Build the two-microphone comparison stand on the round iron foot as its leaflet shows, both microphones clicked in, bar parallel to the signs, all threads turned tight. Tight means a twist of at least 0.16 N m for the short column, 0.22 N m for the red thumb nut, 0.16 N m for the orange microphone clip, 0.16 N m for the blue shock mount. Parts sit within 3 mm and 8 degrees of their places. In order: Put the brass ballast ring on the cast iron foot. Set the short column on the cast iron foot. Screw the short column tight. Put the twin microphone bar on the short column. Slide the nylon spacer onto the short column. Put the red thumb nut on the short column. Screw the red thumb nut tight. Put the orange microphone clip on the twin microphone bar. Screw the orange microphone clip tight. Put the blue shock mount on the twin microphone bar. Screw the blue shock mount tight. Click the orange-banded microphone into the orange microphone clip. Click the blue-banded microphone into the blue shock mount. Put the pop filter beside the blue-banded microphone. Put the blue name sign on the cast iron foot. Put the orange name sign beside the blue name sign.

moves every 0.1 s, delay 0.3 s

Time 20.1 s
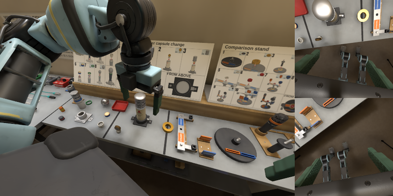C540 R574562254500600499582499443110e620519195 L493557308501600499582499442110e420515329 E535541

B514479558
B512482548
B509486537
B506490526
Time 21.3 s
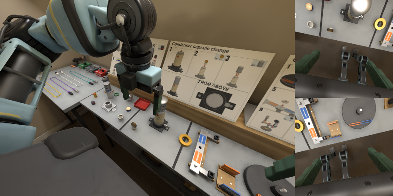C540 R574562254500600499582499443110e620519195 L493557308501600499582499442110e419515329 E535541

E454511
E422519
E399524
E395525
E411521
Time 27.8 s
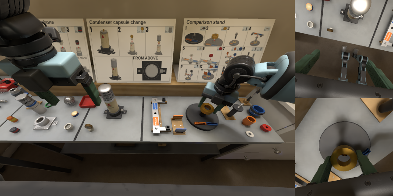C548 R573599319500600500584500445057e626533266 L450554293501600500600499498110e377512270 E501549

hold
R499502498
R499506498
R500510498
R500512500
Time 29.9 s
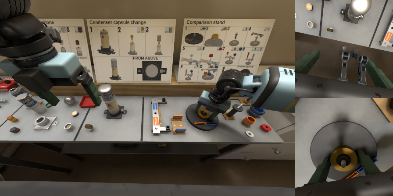C548 R572612318500600500584499446067e626538267 L450554293501600499600499498110e378512270 E501549

hold
R500493500
R500485500
R501473499
R505465495500499500496e506484492
R517464484500496500500
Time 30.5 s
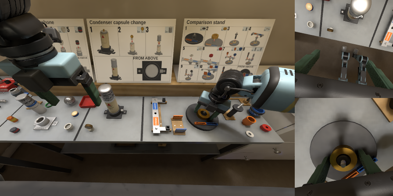C548 R572610318500600500584500446067e626537267 L450554293501600499600499498110e378512270 E501549

R531470471500493500500
R546483466500490500500
R556493471500488499500
R557498497499487499500
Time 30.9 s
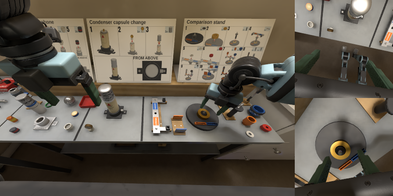C548 R578595313500600500586500449063e633532257 L451554293501600499600499498110e378512269 E501549

R553500525499488500500
R539504537499491500500e494496512
R523507535500495499500
R511505522501498499500
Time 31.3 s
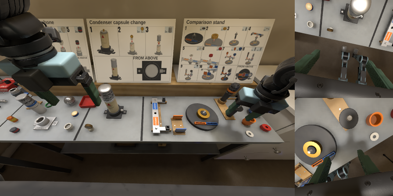C548 R598591306500600501593500463063e640535242 L450554293501600500600499498110e377512270 E501549

R503504509
hold
hold
hold
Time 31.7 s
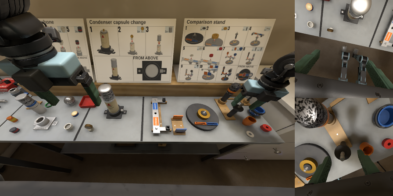C548 R610593319500600500596500471063e638534248 L450554293501600499600499498110e378512269 E501549

R499505500
R498510500
R498515500
R499518500
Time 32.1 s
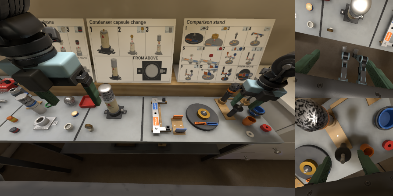C548 R610595319500600500596500471063e638534248 L450554293501600500600499498110e378512270 E501549

R500513500
R500506500
R500502500
hold
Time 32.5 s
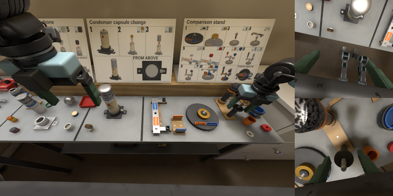C548 R609601319500600500596500472063e638536249 L450554293501600499600499498110e378512270 E501549

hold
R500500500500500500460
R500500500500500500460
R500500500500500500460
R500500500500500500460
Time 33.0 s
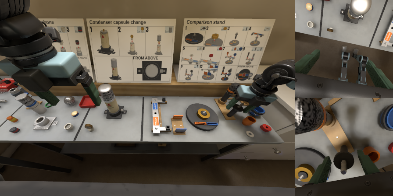C548 R609602319500600500596500472063e638536249 L450554293501600500600499498110e378512270 E501549

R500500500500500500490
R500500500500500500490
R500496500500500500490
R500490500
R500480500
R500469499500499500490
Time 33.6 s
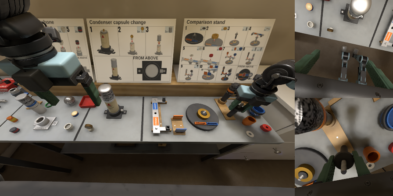C548 R609602319500600500596500472041e638536249 L450554293501600500600499498110e378512270 E501549

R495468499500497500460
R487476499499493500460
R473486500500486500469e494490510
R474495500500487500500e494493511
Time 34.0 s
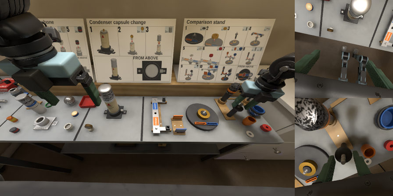C548 R609591319500600501596500473038e638534248 L450554293501600500600499498110e378512270 E501549

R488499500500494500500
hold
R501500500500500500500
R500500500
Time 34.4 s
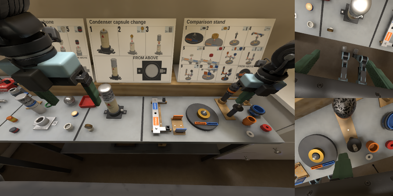C548 R600586319500600500599500487000e636531251 L451554293501600499600499498110e378512270 E501549

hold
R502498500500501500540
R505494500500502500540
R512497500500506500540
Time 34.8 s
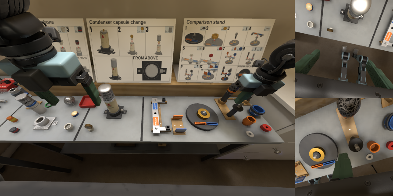C548 R600586319500600500599500489000e636531251 L450554293501600500600499498110e378512270 E501549

R522508501500512500540
R523517501500512500532
R514522501500507500500
R506519501500503500500
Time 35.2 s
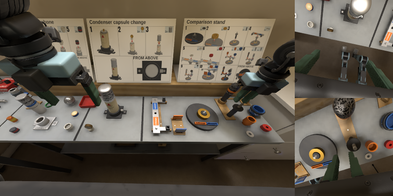C548 R604585319500600500598500482038e637532249 L451554293501600500600499498110e378512270 E501549

hold
hold
hold
R500505499
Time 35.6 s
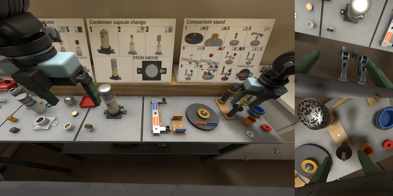C548 R609593319500600500596500472063e638534248 L450554293501600499600499498110e378512270 E501549

R500511499
R500516499
R500518500
R500514500
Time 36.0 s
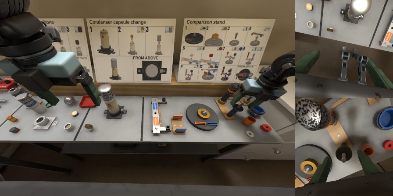C548 R609595319500600500596500472063e638535248 L450554293501600500600499498110e378512270 E501549

R500507500
hold
hold
hold
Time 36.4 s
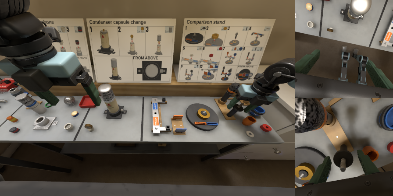C548 R609601319500600500596500472063e638537248 L450554293501600499600499498110e378512270 E501549

R500500501500500500460
R500500501500500500460
R499500500500500500460
R500500499500500500460
R500500500500500500490
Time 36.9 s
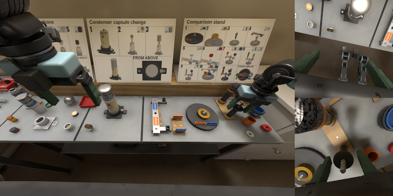C548 R609601319500600500596500472053e638537249 L450554293501600500600499498110e378512270 E501549

R500500500500500500490
R500496500500500500490
R500490500
R500480500e500491499 Le500500500
R500469500
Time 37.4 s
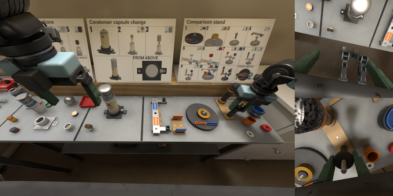C548 R609601319500600500596500472041e638537249 L450554293501600500600499498110e378512270 E501549

R495467499500498500500
R487475499499493500500
R473485500499486500500
R456494499500477500500
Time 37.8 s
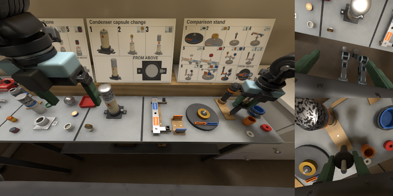C548 R609593319500600500596500472041e638534248 L450554293501600499600499498110e378512270 E501549

R445499498501471500500e486493524
R442500498500470500500e484492526
R448502499500473500500e482494527
R459506499500478500500
